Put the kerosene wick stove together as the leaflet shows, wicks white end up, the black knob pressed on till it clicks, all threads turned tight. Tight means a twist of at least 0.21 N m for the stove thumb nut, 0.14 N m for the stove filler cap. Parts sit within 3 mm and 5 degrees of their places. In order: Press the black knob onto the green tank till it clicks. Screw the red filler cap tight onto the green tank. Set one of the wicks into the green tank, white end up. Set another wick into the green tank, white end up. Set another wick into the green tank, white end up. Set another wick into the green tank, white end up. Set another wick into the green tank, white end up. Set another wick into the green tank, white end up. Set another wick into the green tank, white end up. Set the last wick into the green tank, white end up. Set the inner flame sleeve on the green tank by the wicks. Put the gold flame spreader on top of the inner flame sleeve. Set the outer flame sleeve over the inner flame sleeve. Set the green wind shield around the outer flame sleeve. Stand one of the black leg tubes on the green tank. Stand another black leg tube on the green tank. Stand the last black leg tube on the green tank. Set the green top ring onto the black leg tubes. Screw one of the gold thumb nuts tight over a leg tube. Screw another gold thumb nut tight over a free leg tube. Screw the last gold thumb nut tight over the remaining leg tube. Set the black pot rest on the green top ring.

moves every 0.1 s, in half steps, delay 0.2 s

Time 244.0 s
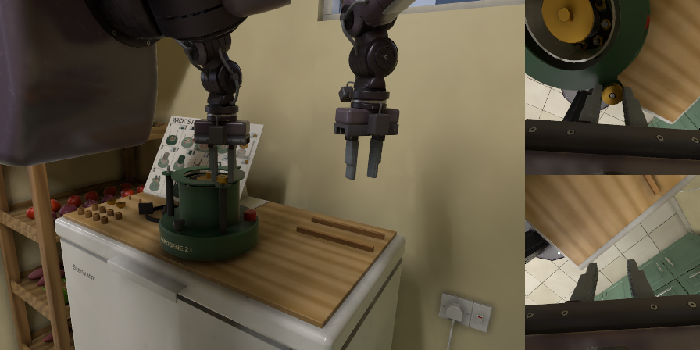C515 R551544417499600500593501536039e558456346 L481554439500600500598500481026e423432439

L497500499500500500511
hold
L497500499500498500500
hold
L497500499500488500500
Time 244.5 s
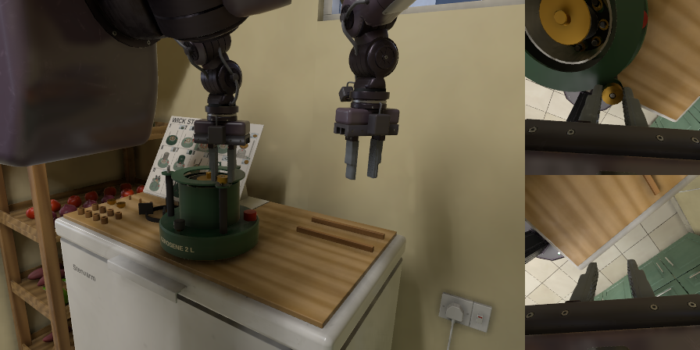C515 R551544417499600500593501536039e558456346 L481554439500600500598500480026e423432439

L497500499500448500500
L497498499500406500500
L496498500500386500500
L496500501500382500500
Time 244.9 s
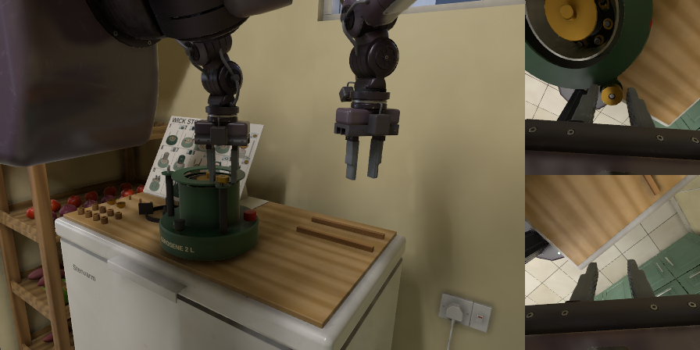C515 R551544417499600500593501536039e558456346 L481554439500600500600500498037e423433440

L496500500500382500500
L497498499500384500500
L497498499500384500500
L497498499500382500500e496534521
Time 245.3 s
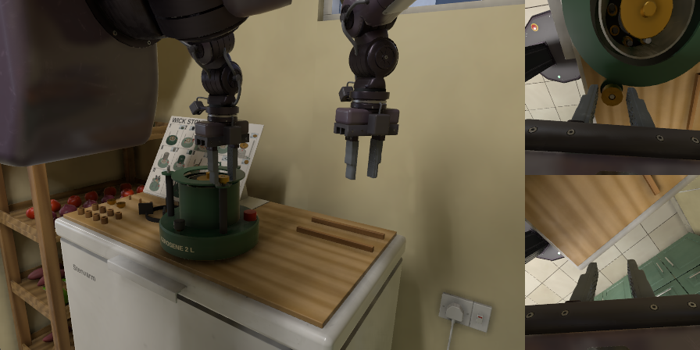C515 R551544417499600500593501536039e558456346 L481554439500600500573500568037e419440448

L497500499500382500500
L497500499502384499500
L497500499502384499500
L497498499500382500500e498528512
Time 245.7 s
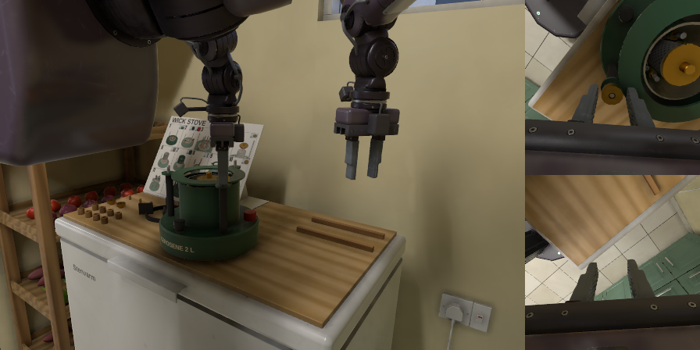C515 R551544417499600500593501536039e558456346 L481554439500600499481500598037e417448453

L497498497500382500500
L497498497500384500500
L497500499500384500500
L497500499500382500500e501514504
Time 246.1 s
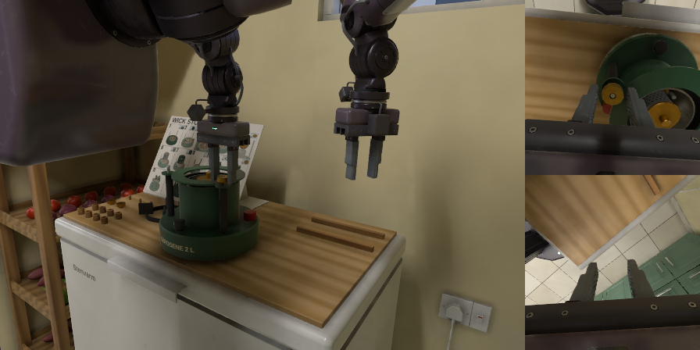C515 R551544417499600500593501536039e558456346 L481554439500600500411500547037e415454457

L496498500500382500500e502500499
L497498499500384500500e505494496
L497500497500384500500e504502499
L497498499500382500500e504500499
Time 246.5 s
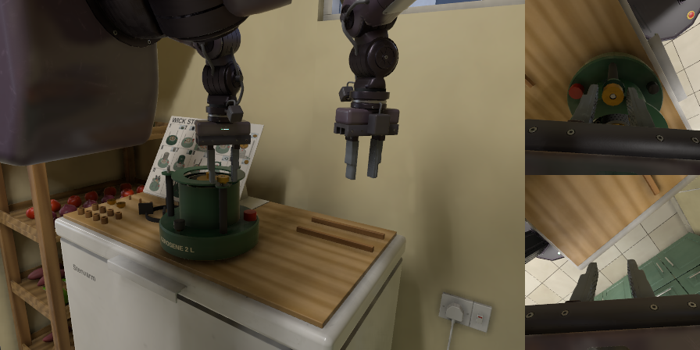C515 R551544417499600500593501536039e558456346 L481554439500600500408500460037e415458458

L497498499500382500500e502500499
L497498499500382500500e502500499
L497500499500382500500e503506501
L496498500500392500500e502500499
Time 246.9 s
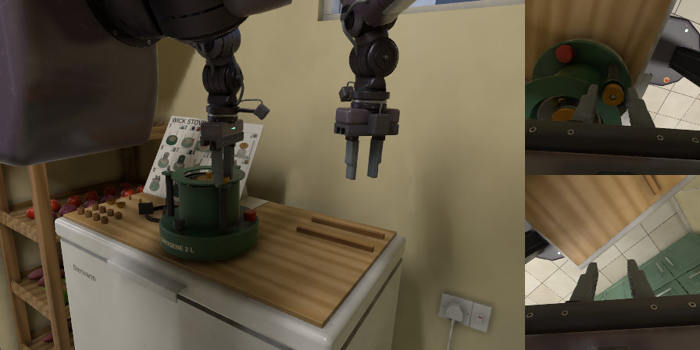C515 R551544417499600500593501536039e558456346 L481554439500600500474500403037e415458458

L496498500500432500500
hold
L497500499
hold
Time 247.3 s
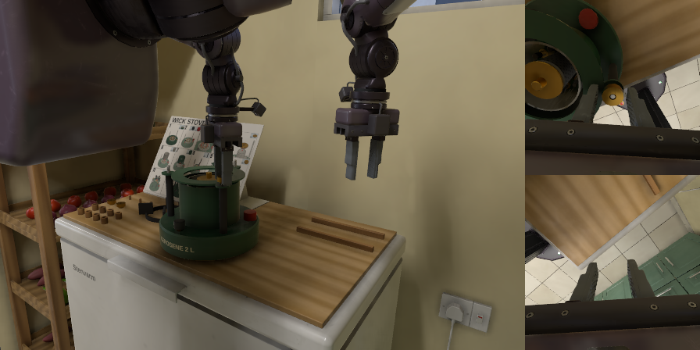C515 R551545417499600500593501536039e558456346 L481554439500600500543500410037e415458458

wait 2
L497498497500500500477
L497498497500510500500
L497498499500552500500
L497498499500594500500e508472488
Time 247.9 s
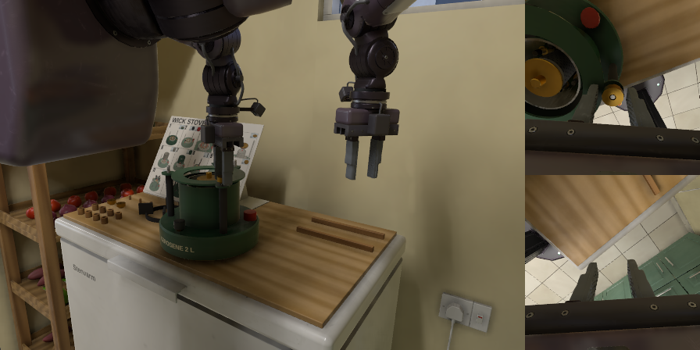C515 R551544417499600500593501536039e558456346 L481554439500600500547500412037e415458458

L497498499501612497500
L497500499499616498500
L497500499500618500500e512468482
L497500499502618499500
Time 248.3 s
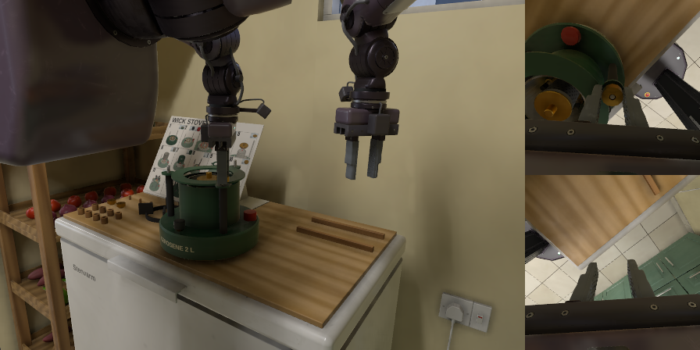C515 R551544417499600500593501536039e558456346 L481554439500600500489500401027e416453456

L497500499500618500500
L497500499500616500500e512468476
L498500501502616499500
L498498501502618499500
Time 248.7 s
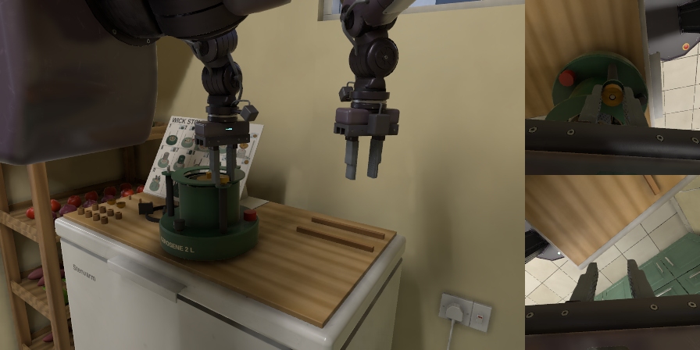C515 R551544417499600500593501536039e558455346 L481554439500600500415499447027e417447452

L498500501500618500500e515470473
L498500501500616500500
L498500501501616497500
L498498501499618498500
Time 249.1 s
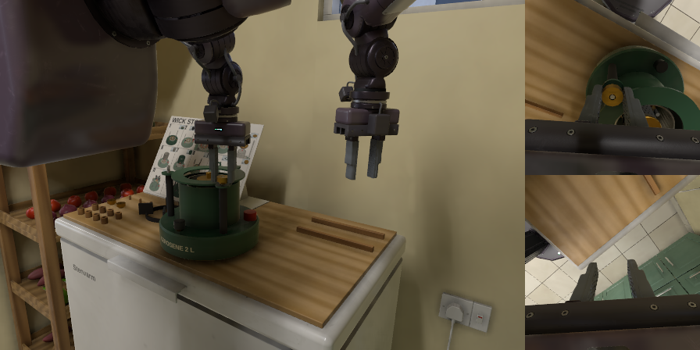C515 R551544417499600500593501536039e557456346 L481554439500600500406500533027e420439446

L498498501500618500500e512488482
L498498501500616500500e507498495
L500498500499616498500e503504501
L499498498499618498500e504502499
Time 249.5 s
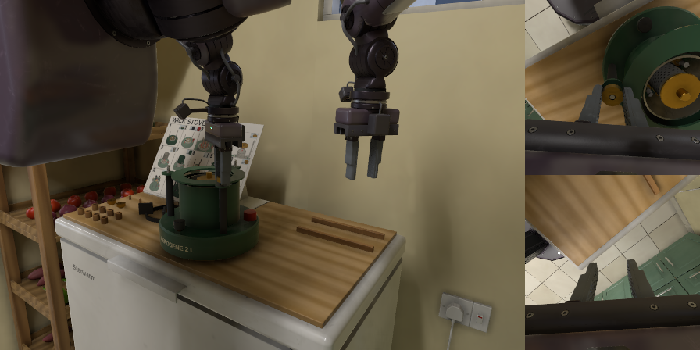C515 R551544417499600500593501536039e557456346 L481554439499600500467500594027e422434441

L499498498499618498500e504502499
L499500498500616500500e503504501
L499500498500616500500e501506504
L499500498499618498500e500506506
